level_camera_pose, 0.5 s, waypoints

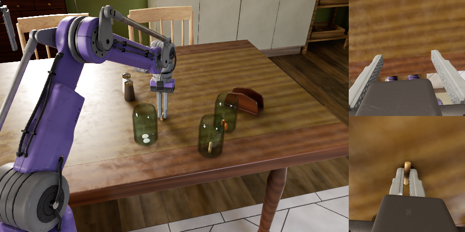R -39 688 1005, -1 100 -9, 99 -1 -17, 8. L -488 368 861, 0 100 0, 97 0 25, 80. Camera 702, 0 57 82, 100 -1 0
R490672501499600491599499483008 L378592465500600500597500525080

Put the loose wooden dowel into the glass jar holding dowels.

R494667501499600491598500482006
